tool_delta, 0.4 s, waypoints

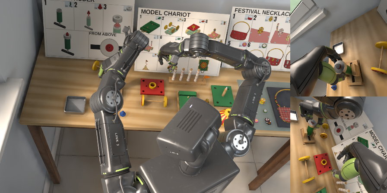R 166 928 835, -1 100 0, -70 0 72, 20, tips 15 22 124, 15 71 125, 6 43 74, -10 40 66, -21 39 60. L -59 1003 825, 0 100 0, 94 0 33, 33, tips 16 -22 124, 24 -71 125, 6 -70 125, -10 -43 56, -22 -42 51. Base. Camera 1132, 7 81 59, 100 -9 0

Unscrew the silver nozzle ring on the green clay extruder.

R500500500t500500500i500500500m499501500r500500500l500500500 L499501501499499554506t500503500i500497500m500497500r499500500l501501501 B500500500
